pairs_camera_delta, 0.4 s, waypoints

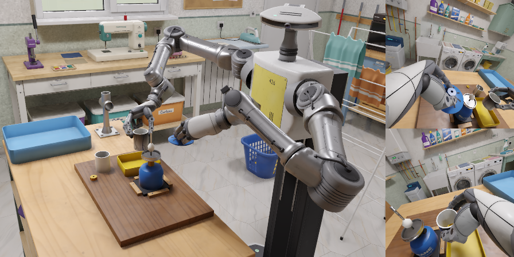R -202 18 1473, 12 91 -41, -98 4 -19, 52, tips 13 15 134, 25 83 135, 7 84 135, -11 47 60. L -37 18 1223, -47 32 82, 81 -20 54, 11, tips 15 -30 134, 17 -66 135, 7 -48 69, -11 -46 62. Base. Camera 818, 4 -91 -41

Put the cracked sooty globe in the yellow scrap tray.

R: position x=-10 y=+29 z=+35 rotation rx=+0.2 ry=+1.1 rz=+0.9 grip=-15 thumb thumb_x=+0 thumb_y=+15 thumb_z=-2 index index_x=-1 index_y=-8 index_z=-1 middle middle_x=+0 middle_y=-8 middle_z=-2 ring ring_x=+0 ring_y=+0 ring_z=+0 | L: position x=+0 y=+0 z=+0 grip=-11 thumb thumb_x=+1 thumb_y=-6 thumb_z=-1 index index_x=+1 index_y=+5 index_z=-2 middle middle_x=+0 middle_y=+0 middle_z=+0 ring ring_x=+1 ring_y=+0 ring_z=-1 | base forward=+0 left=+0 turn_left=+0.0
